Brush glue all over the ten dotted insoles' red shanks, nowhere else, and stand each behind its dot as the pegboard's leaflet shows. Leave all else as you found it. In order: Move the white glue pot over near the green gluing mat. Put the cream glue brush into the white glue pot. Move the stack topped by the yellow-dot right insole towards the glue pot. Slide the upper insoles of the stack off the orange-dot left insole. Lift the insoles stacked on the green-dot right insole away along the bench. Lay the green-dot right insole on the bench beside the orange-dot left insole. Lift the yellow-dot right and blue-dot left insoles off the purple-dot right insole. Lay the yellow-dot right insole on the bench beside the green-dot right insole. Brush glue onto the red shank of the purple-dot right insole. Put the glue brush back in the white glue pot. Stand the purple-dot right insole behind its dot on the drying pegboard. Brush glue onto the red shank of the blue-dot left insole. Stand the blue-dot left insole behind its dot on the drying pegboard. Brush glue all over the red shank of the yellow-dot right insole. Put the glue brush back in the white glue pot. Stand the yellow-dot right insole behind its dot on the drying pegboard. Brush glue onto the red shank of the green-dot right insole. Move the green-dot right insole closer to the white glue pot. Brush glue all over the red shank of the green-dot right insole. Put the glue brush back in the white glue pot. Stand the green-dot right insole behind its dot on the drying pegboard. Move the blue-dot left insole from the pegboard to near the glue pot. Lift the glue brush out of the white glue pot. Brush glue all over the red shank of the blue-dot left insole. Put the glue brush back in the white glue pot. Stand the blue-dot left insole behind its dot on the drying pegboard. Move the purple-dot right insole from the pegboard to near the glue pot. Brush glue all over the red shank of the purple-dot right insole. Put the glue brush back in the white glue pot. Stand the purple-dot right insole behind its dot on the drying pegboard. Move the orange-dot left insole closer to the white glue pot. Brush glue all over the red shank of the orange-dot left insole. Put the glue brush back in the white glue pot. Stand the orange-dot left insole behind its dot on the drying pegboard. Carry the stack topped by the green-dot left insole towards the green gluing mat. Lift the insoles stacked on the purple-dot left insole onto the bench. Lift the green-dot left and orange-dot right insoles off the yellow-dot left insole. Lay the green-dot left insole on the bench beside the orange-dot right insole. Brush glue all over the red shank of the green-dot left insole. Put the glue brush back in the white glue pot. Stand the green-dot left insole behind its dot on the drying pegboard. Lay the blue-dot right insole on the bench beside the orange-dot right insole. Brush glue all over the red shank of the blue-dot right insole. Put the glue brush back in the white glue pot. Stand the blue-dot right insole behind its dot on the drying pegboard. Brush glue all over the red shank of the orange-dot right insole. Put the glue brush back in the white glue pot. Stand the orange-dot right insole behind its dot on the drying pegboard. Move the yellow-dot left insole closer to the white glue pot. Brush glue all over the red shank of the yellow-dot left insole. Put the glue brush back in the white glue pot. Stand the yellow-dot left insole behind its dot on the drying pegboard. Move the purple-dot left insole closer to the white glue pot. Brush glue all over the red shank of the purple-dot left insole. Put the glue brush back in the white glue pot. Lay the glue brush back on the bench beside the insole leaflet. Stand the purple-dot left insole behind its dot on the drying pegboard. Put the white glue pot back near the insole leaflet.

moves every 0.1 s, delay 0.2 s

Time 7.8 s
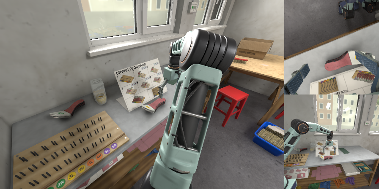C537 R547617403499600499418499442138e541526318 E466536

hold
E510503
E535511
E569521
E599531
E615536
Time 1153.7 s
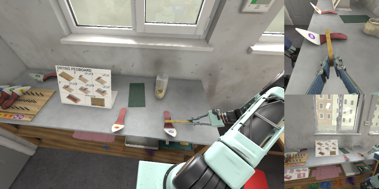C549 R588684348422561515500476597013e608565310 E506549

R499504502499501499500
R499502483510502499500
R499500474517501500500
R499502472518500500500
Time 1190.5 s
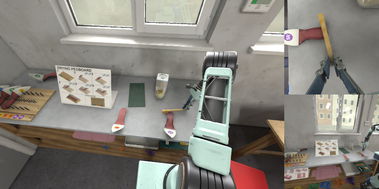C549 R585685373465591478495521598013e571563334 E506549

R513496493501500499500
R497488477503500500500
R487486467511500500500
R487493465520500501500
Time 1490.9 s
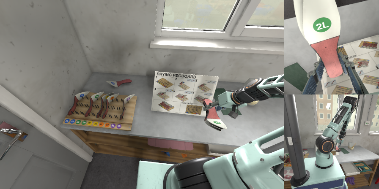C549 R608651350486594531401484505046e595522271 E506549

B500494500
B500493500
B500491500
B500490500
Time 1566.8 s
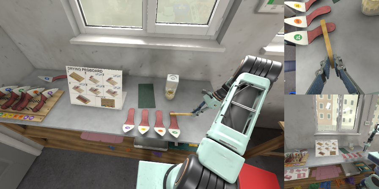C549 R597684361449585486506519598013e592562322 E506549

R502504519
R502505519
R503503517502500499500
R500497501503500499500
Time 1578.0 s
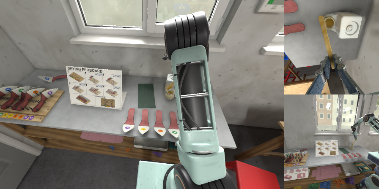C549 R574630404546589503494500600013e531535321 E506549

R495501508501500482500
R495504508501500483500
R495513505501499489500
R496522501
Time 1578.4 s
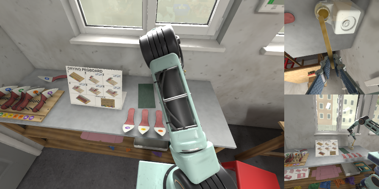C549 R572630408568573504494500600013e517543324 E506549

R498524500500500501500
R499525500500500504500
R501524500500500506500
R503522500500500507500
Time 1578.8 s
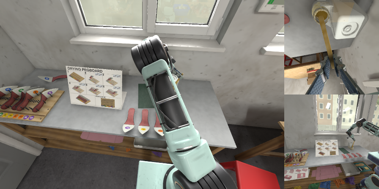C549 R570639409572569505493500600013e511551326 E506549

R505520500500500508500
R506517501500500508500
R507513501499500508500
R508511500499500509500
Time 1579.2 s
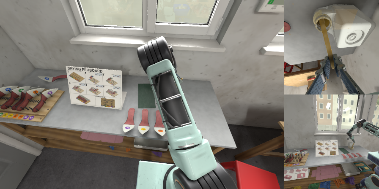C549 R572648409565576504494500600013e515552329 E506549

R509510500500499509500
R509509500500499508500
R508508500500500507500
R506507501500500507500
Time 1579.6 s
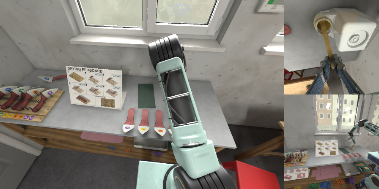C549 R575653409554584504493500600013e523551331 E506549

R504503501
R502501500500500501511
R500500500
hold
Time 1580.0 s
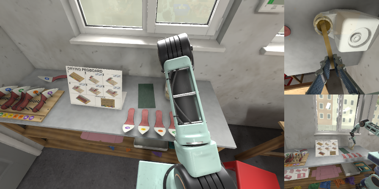C549 R578656409548588504493500600013e529550332 E506549

hold
hold
hold
hold
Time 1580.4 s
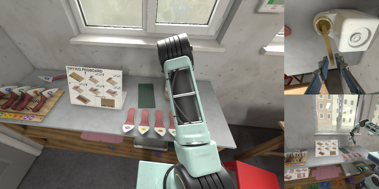C549 R578656409548588503493500600024e529551332 E506549

hold
R499499500
R496493499
R493485499500500502522
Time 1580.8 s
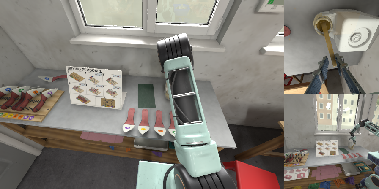C549 R578656409548588503493500600024e529551332 E506549

R495477500500500508500
R501474500499500514500
R509480499498500522500
R515489500498500528500
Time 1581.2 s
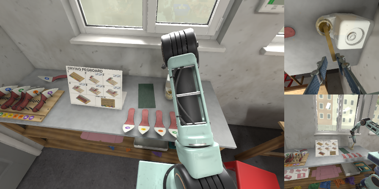C549 R576648409541591503493499600037e531546329 E506549

R519497500498500530500
R517503501499500529500
R512505501500500522500
R509505500500500514500
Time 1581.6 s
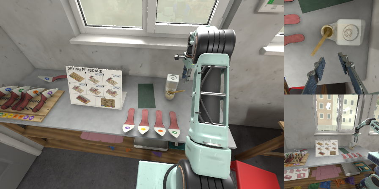C549 R582644409503600500493500600046e554545329 E506549

R504503500500500507500
hold
hold
hold
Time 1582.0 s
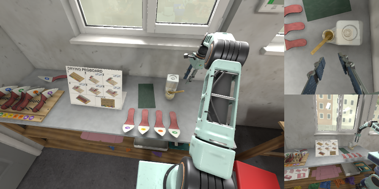C549 R585645410484599499493500600046e567552330 E506549

hold
hold
hold
hold
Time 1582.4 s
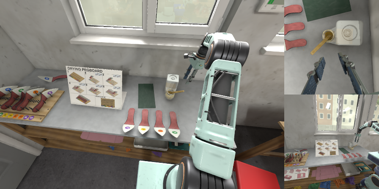C549 R585646410484599499493500600046e568552330 E506549

hold
hold
hold
hold
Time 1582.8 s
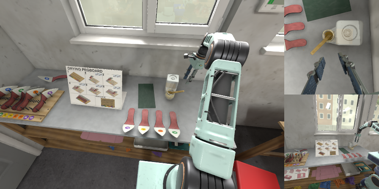C549 R585645410484599499493500600046e568552330 E506549

hold
hold
hold
hold
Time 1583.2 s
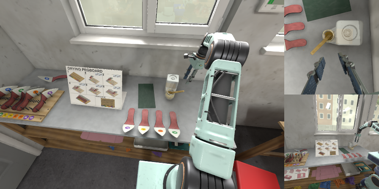C549 R585646410484599499493500600046e568552330 E506549

hold
hold
hold
hold
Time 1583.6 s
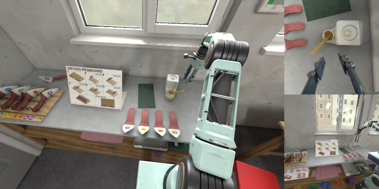C549 R585646410484599499493500600046e568552330 E506549

hold
hold
R500500499
R498499496500505501500
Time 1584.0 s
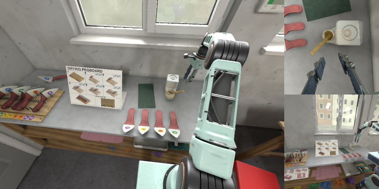C549 R585646410484599499493500600046e568552330 E506549

R497498491501511502500
R496498484503520502500
R494499478504528503500
R492501475504531505500
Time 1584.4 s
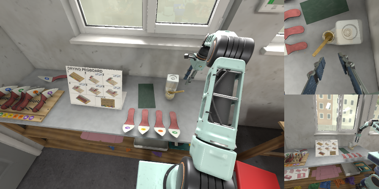C549 R584645407483598502505498600046e567549328 E506549

R493505474504531507500
R494511474503531508500
R494514475503530508500e503482480
R494513482502522506500e504489486
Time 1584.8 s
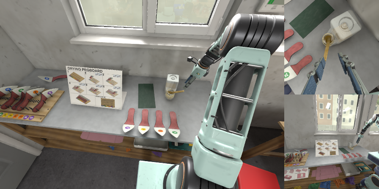C549 R581647396479596518551495586046e565533317 E506549

R496509488501514504500
R498505495500507502500
hold
hold
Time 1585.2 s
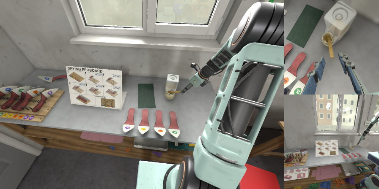C549 R579652388479594527575498567046e566527310 E506549

hold
R499499502497501501490
R499498503493504502500
R499498505490506502500
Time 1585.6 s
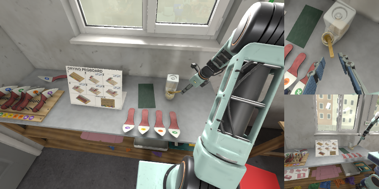C549 R579652389478594526575499566046e566527310 E506549

R499498506488507502500
R497504506490506502500
R496511505494504501500
R496515503
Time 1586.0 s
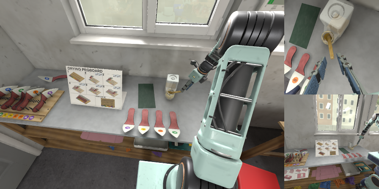C549 R579651391477596515580510559036e563532316 E506549

R496517503
R496516502500500500500
R497513502
R498507500
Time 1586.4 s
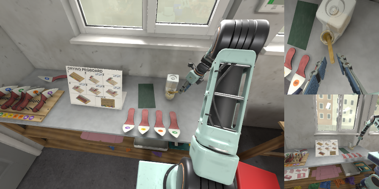C549 R577658392477597510582514556036e562537321 E506549

hold
hold
hold
R500500501500500500474
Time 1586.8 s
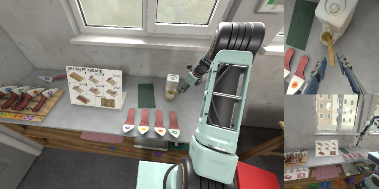C549 R576660392477597510582514556036e562538322 E506549

hold
hold
hold
hold
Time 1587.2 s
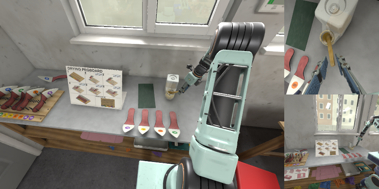C549 R576660393477597510582514556024e562538322 E506549

hold
hold
R500500500500500500495
hold
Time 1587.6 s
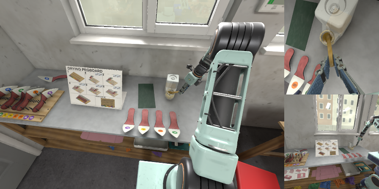C549 R576660393477597510582514556014e562538322 E506549

hold
hold
hold
R500495500499499498500
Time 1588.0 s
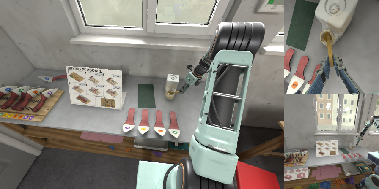C549 R576660393477597510582514556014e562538322 E506549

R499491500497497495500
R495488503495496492500
R493488506494495490500
R492487508493495489500
